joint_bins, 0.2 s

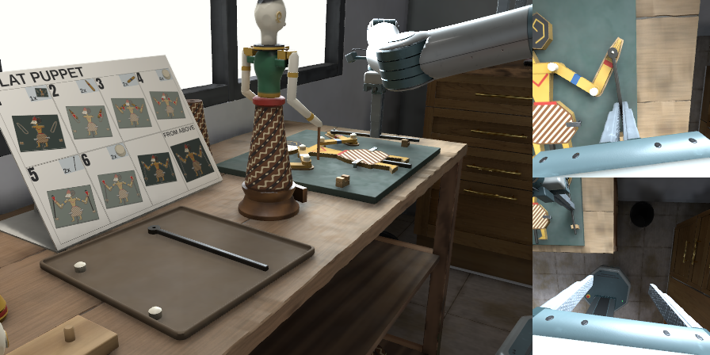R joints 107 33 -79 129 -66 97 -82, 416 -113 286, 0 0 -100, 0 -100 0, 128. L joints 71 29 -73 91 73 -98 72, 647 146 42, 0 0 -100, 23 -97 0, 7. Torso joints 615. Base. Camera -23 1400 365, 61 -73 -31, -76 -64 0

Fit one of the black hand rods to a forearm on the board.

128 128 128 128 128 128 128 255 128 128 128 128 128 129 128 0 128 128 128 128
